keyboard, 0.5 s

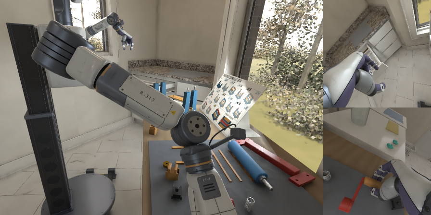R 142 358 234, 25 97 3, 10 0 -99, 18, tips 15 27 124, 24 61 125, 6 61 125, -10 41 57, -22 41 52. L -265 36 1398, 0 100 0, -76 0 -65, 25, tips 15 -19 124, 15 -75 125, 6 -43 74, -10 -41 66, -22 -39 60. Base. Camera 1258, 2 35 94, 100 -4 0

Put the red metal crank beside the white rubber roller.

R> d17 r7 w69 i2 q14 j1 x15 ring 0 2 -1 little 0 1 -1 L> x1
